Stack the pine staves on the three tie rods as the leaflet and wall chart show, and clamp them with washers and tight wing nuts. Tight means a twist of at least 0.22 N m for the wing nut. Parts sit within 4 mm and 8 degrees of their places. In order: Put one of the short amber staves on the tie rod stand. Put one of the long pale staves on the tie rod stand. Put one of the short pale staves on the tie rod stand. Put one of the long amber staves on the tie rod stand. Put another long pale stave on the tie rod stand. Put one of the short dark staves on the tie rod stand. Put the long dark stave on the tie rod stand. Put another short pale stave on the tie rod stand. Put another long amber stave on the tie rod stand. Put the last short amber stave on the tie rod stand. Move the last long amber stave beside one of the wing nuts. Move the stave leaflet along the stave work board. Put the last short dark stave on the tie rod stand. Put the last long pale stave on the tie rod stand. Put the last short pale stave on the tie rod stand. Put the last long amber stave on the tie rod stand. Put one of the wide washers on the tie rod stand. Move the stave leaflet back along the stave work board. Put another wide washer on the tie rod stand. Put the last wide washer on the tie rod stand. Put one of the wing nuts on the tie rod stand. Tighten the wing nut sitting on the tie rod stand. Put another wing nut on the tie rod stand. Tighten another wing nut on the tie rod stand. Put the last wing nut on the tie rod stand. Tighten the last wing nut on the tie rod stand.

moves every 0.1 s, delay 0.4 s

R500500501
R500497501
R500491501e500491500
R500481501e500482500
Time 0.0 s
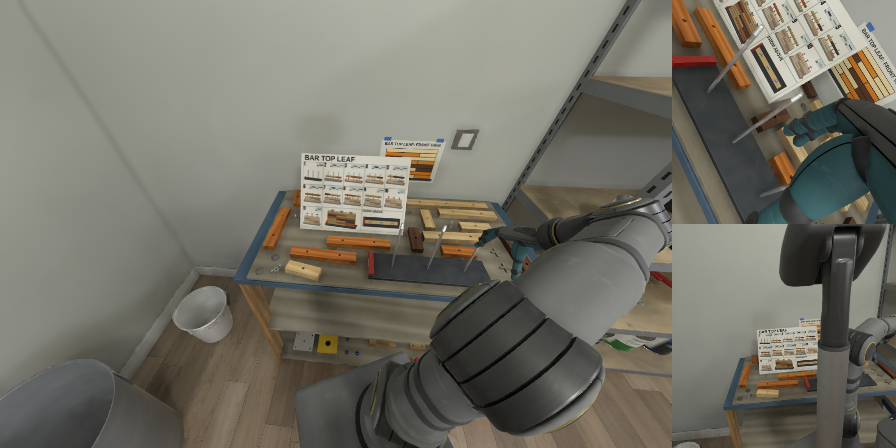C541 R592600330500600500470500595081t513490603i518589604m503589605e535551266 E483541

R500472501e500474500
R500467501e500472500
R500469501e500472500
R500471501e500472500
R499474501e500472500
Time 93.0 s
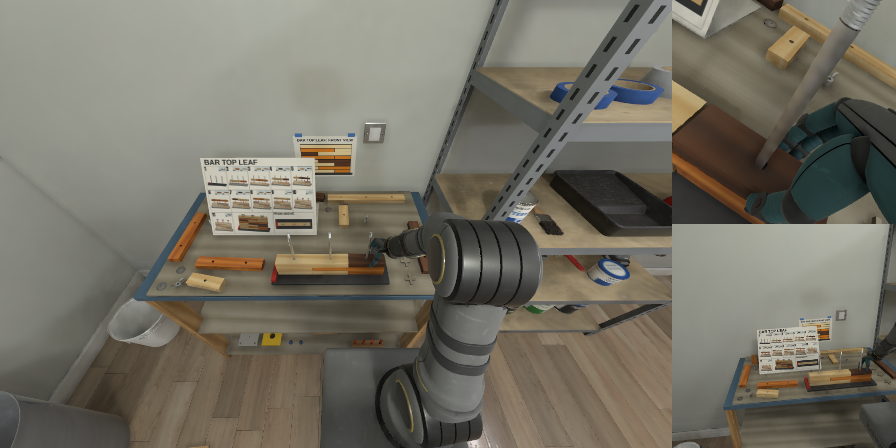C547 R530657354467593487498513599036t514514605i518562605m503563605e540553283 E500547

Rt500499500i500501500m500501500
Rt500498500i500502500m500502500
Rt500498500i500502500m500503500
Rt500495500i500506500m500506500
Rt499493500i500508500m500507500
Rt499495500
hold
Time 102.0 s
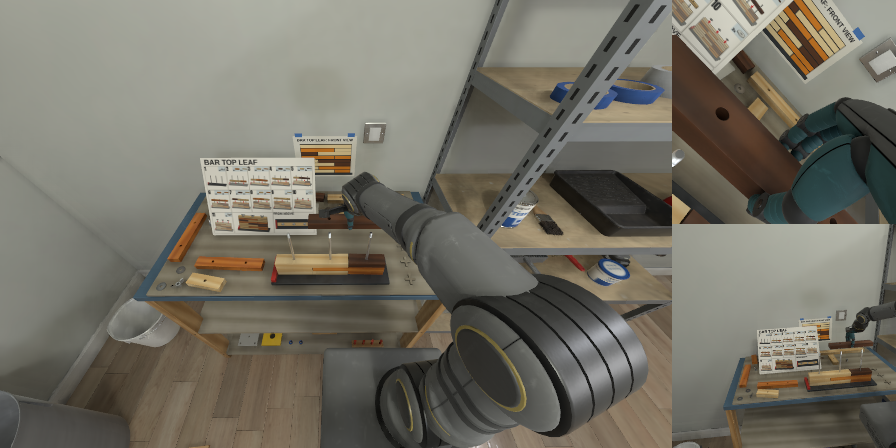C547 R511616359501600502499498600035t513515604i518562605m503562605e539548261 E500547

R501503489
R501506485
R501508487499499500500
R501508492
R501507497
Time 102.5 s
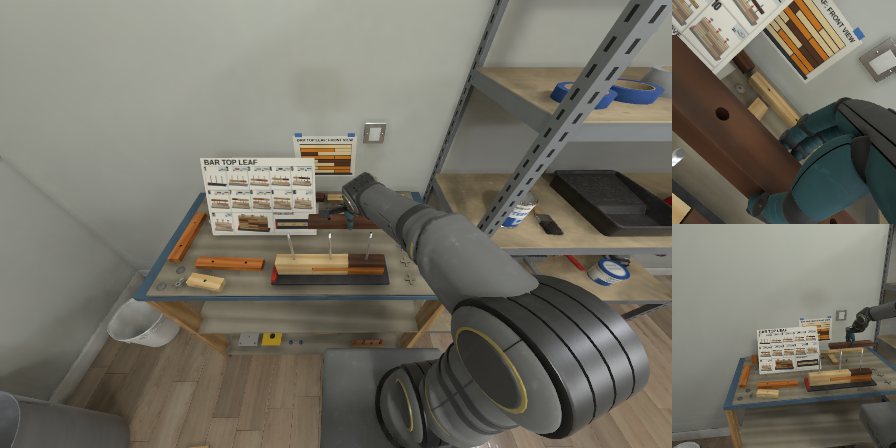C547 R511616357501600502499498600035t513515604i518562605m503562605e539548259 E500547

R501506499
R501506500
R501506500
R501506501
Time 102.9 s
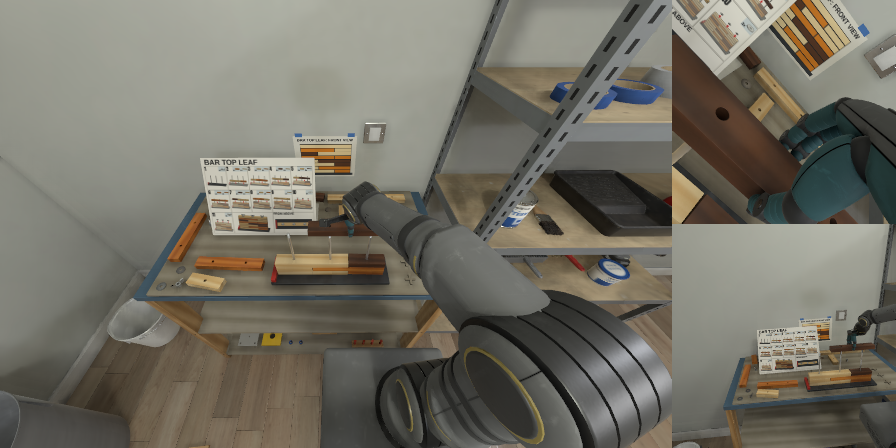C547 R511618354501600501498499600035t513515604i518562605m503562605e540548257 E500547

hold
hold
hold
hold
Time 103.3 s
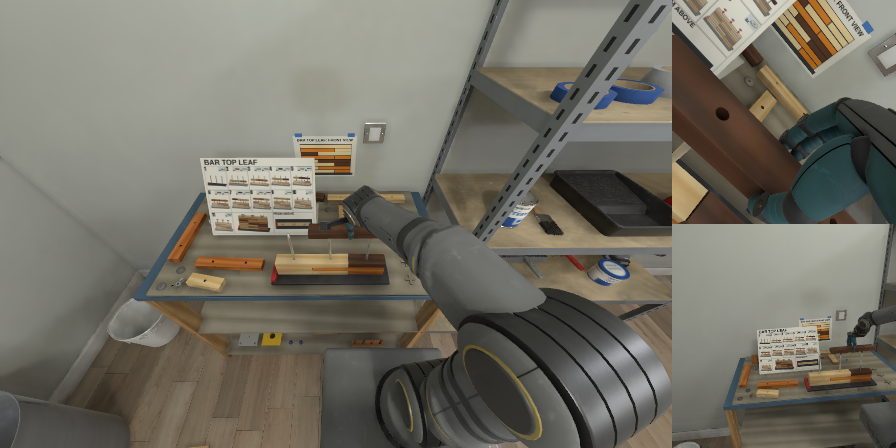C547 R511621354501600501498499600035t513515604i518562605m503562605e540548258 E500547

R501503500
R501506500
R501509500
R501509501
R500510501
R500509501
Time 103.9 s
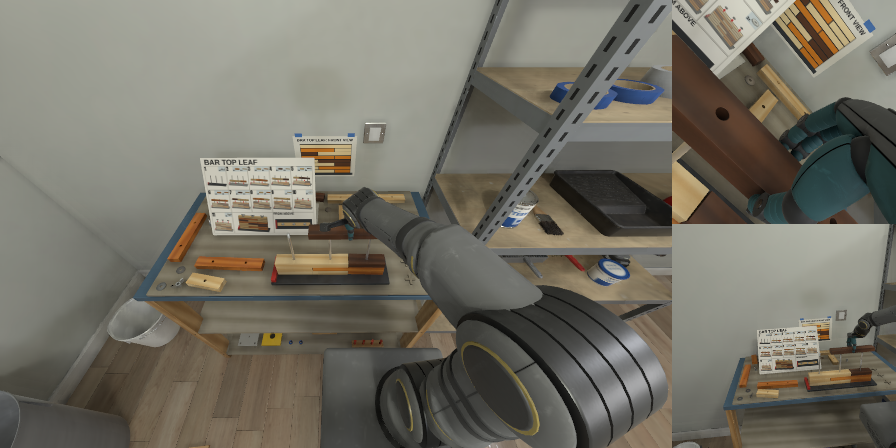C547 R511622354501600501498499600035t513515604i518562605m503562605e539548258 E500547

R501506500
R501503500
hold
hold
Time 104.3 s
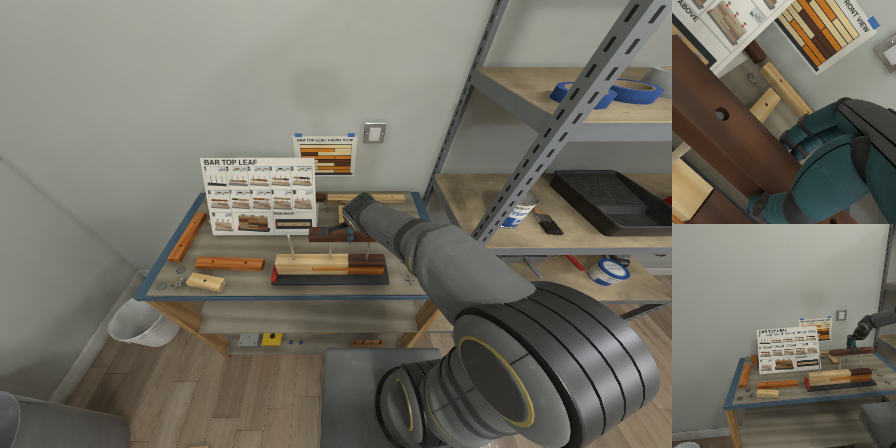C547 R511625354501600501498499600035t513515604i518562605m503562605e539548260 E500547

hold
R500508501
R501517501
R501527501
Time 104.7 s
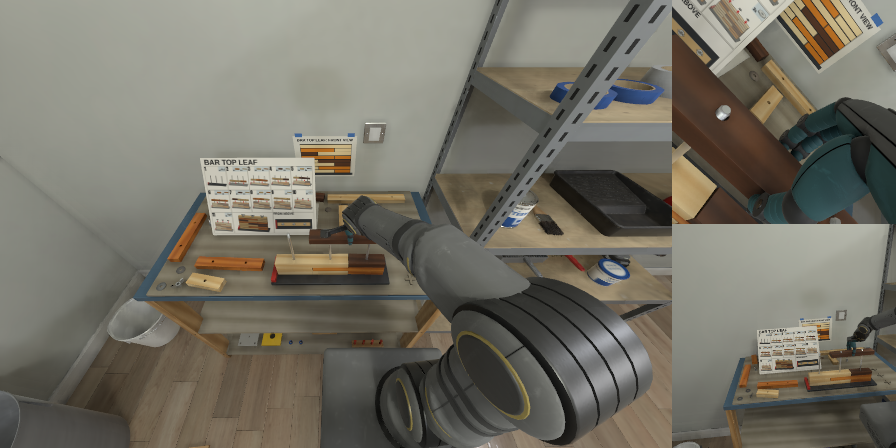C547 R511627354501600501498499600035t513515604i518562605m503562605e539548260 E500547

R501533501
R501535500
R501536500
R501530500
R501524500
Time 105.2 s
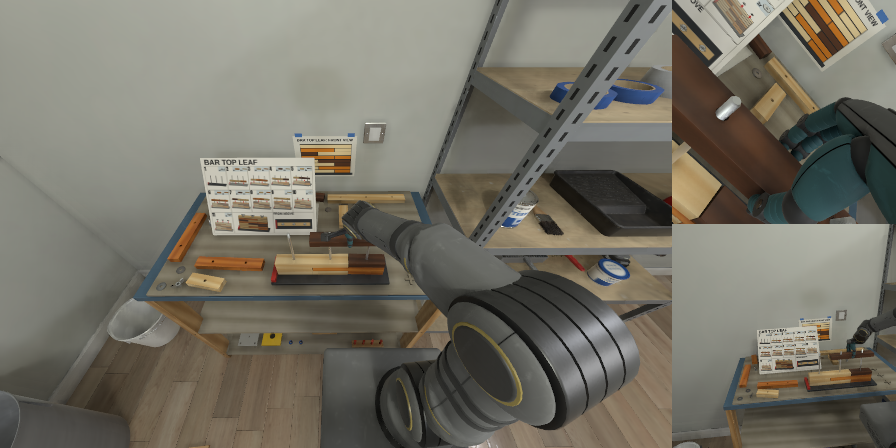C547 R511631354502600501498499600035t513515604i518562605m503562605e539548262 E500547

R501518500
R501515500t500522495i499485496m501493498
R501514500
R501514500
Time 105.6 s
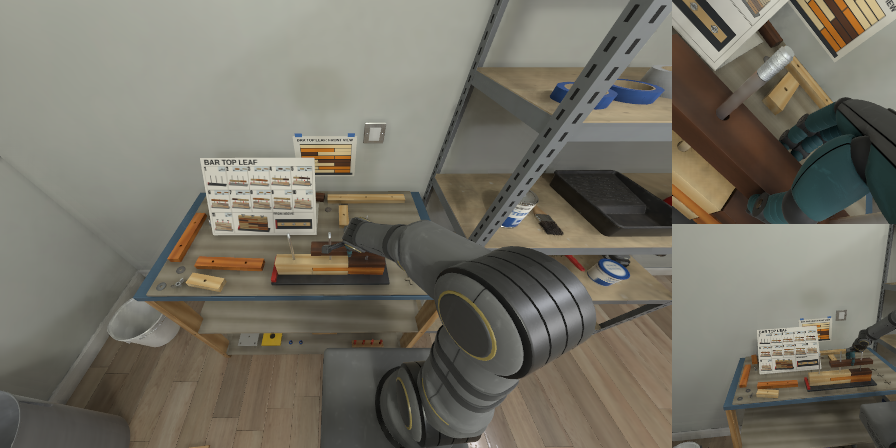C547 R512644354501600501498499600035t513515604i518562605m503562605e538549270 E500547

R502513500
R503510500
R503506500
hold
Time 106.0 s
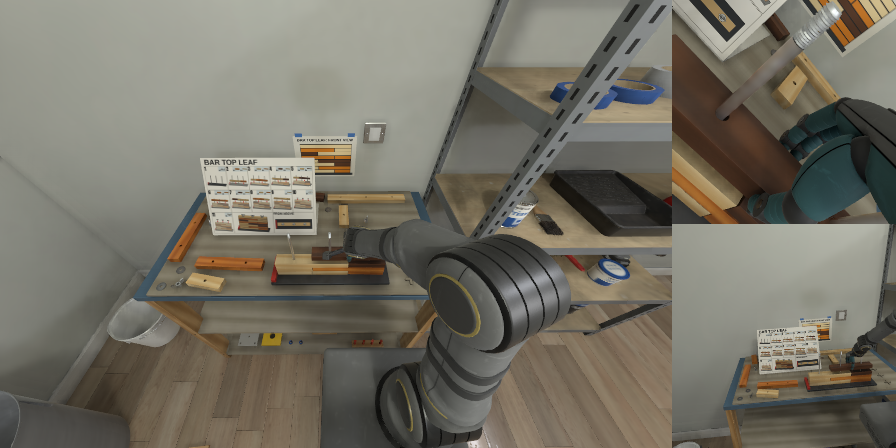C547 R512649354501600501498499600035t512515604i518562605m503562605e538550273 E500547

hold
hold
Rt501517497i500489498m500494499
Rt500506499i500496499m500498499
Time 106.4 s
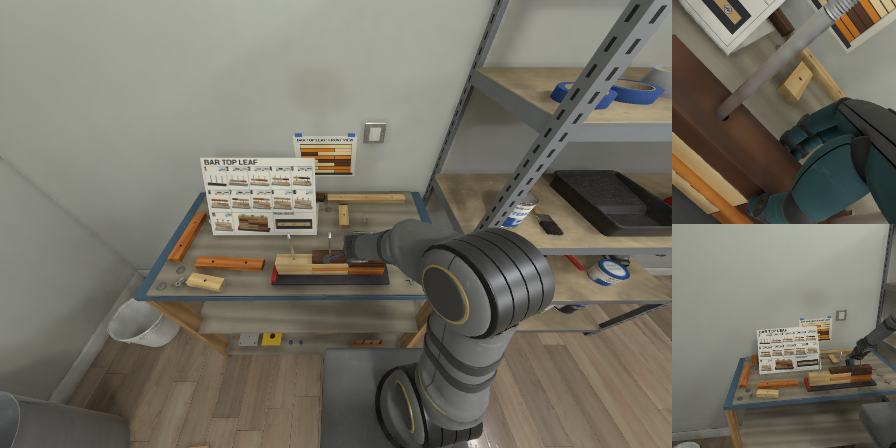C547 R512652354501600501498499600035t512515604i517562605m504562605e537551276 E500547

R502499501t500499500i500501500m500501500
Rm500501500
Rt499498500i500502500m500502500
Rt499498500i500502500m500503500
Rt500495500i500506500m500506500
Rt500493500i500508500m500508500
Rt500495500
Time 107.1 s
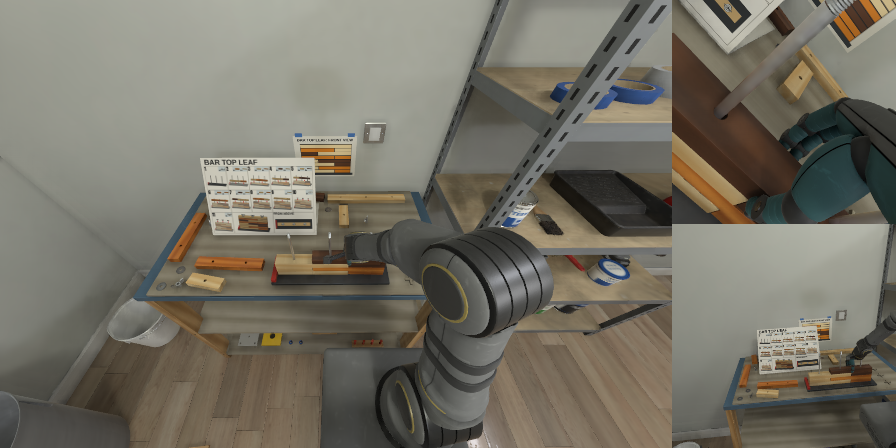C547 R512653354501600501498499600039t513512605i518563605m504564605e537551276 E500547

Ri500504500
hold
R501493500
R501480500
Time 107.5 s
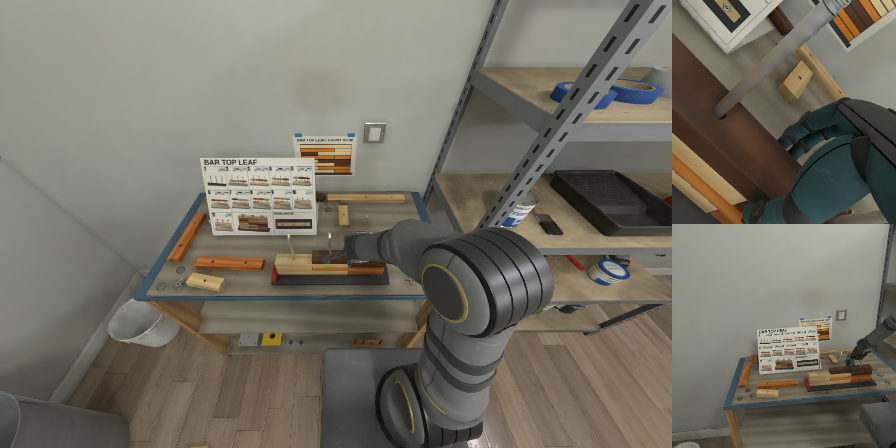C547 R512652354501600501498499600052t513506605i518571605m504571605e537551276 E500547

R501463501
R500448501500501501500
R497440502500501502500
R491435503499501504500
R481438506499500505500
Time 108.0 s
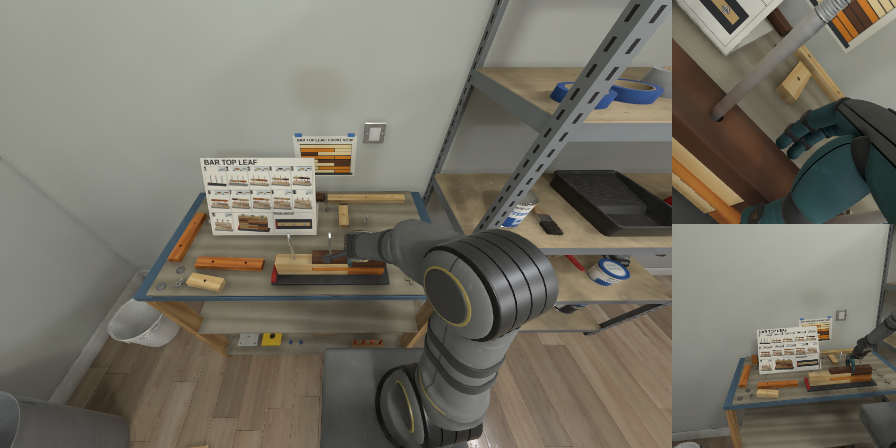C547 R512650354501600501498499600054t512506605i518572605m504573605e537550274 E500547

R470444511499500506500
R458457517500500506500
R449473521500501506500
R442488524500501506500
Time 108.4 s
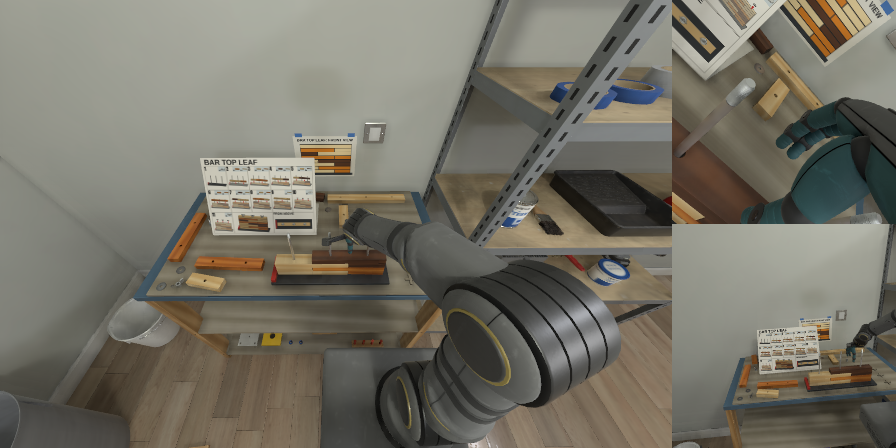C547 R511629355499600501500499600054t512506605i518572605m504573605e539548261 E500547

R440501525500502506500
R439510524500502507500
R439515524500502507500
R439518521501501508500
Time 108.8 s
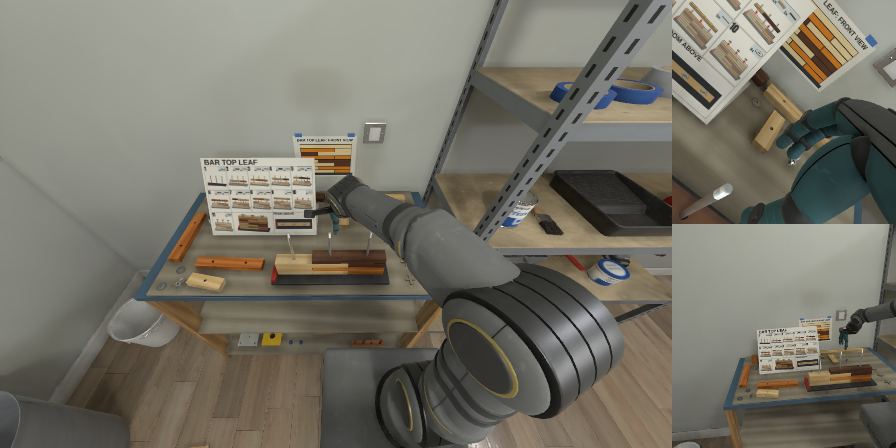C547 R499616359493600501500499600054t512506605i518572605m504573605e538549265 E500547

R439520519501501508500
R438521514501501508500
R437522510501502508500
R437523504501502508500
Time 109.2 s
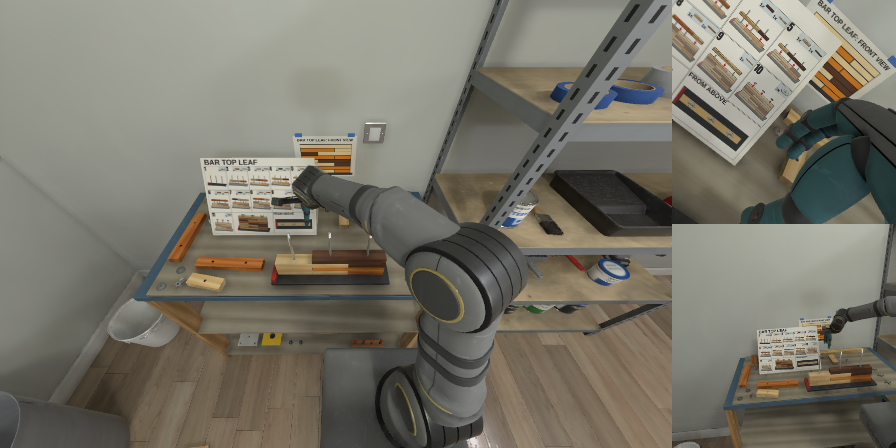C547 R478618367486599500502500600054t512506605i518572605m504573605e533552280 E500547

R438524499501502508500
R439524492501501507500e467528513
R441524485501501507500
R442525478501501507500
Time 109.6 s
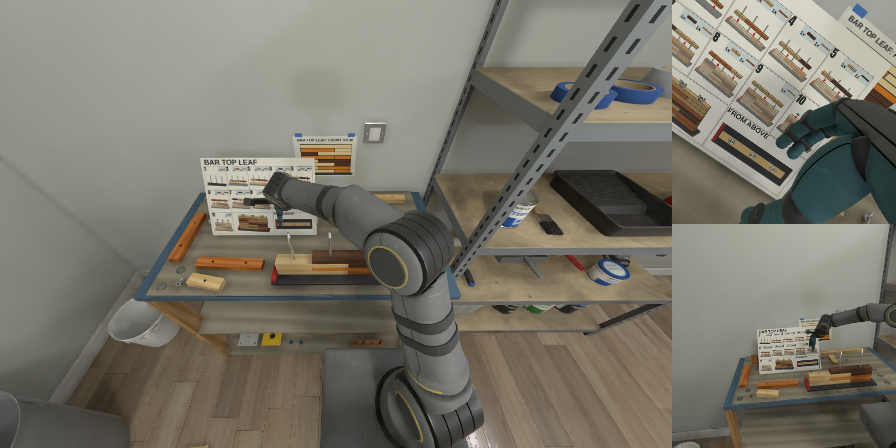C547 R457624372478598501504500600054t512506605i518572605m504573605e523560291 E500547

R445525472501501507500
R447525466501501507500
R451524463501502507500
R452525461501502507500
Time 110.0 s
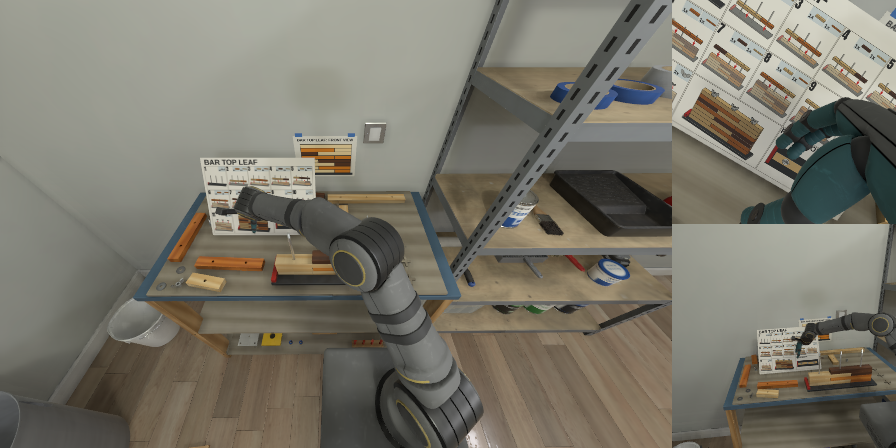C547 R434633369470595502506500600054t512506605i518572605m504573605e509572296 E500547

R454527460501501506500
R455530460501501505500
R457533462500501504500
R465536468500501503500
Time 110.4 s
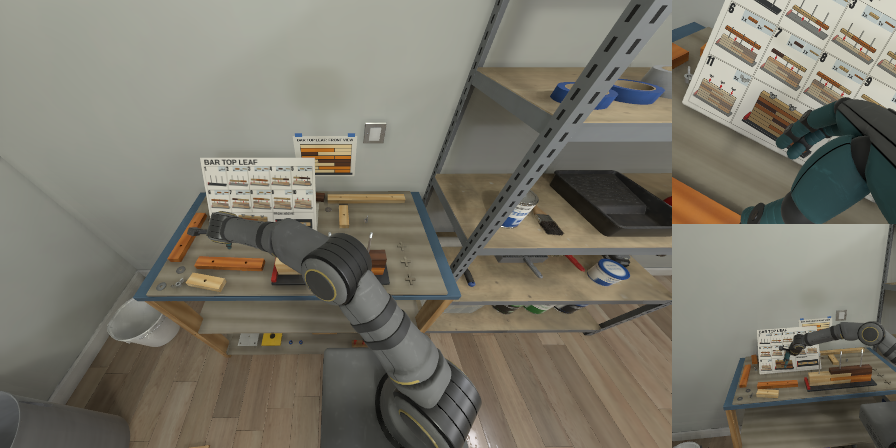C547 R418640360464593503507500600054t512506605i518572605m504573605e501577294 E500547

R475537478
R487530488
R495518495
R499507499
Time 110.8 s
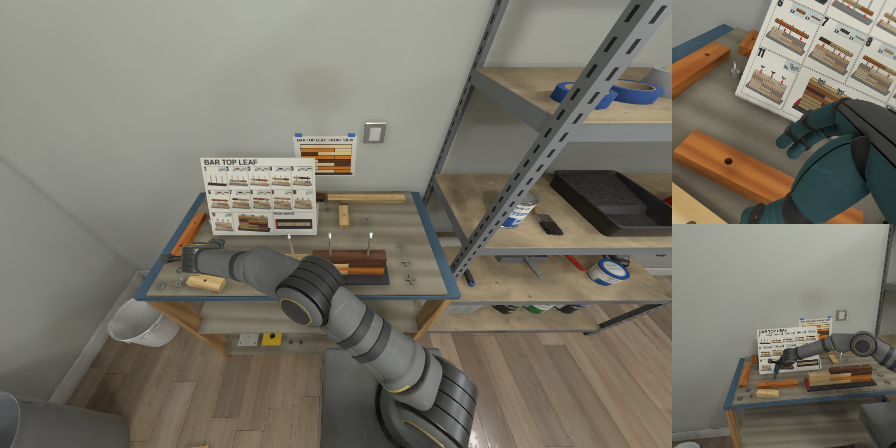C547 R400652345458591504509500600054t512506605i518572605m504573605e489589288 E500547

hold
hold
hold
R500507499500504501500
